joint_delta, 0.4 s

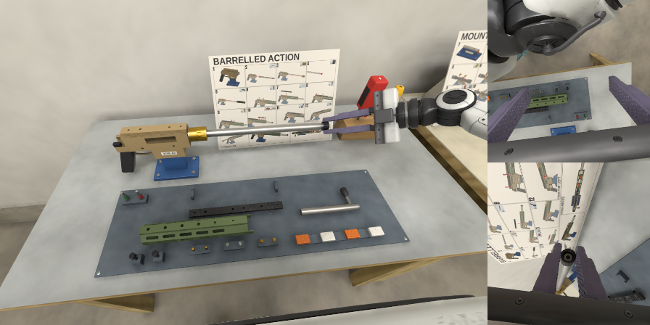R joints 58 68 -68 80 136 -47 -125, 582 -303 946, 47 71 -53, -74 -1 -67, 23. L joints 23 125 37 132 -23 102 -125, 166 256 1210, 0 0 -100, 0 100 0, 128. Torso joints 381. Base. Head -6 51. Camera 146 -8 1345, 63 -6 -78, -10 -99 0

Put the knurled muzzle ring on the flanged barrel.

R500499500511492508511477 L501497498500498502500500
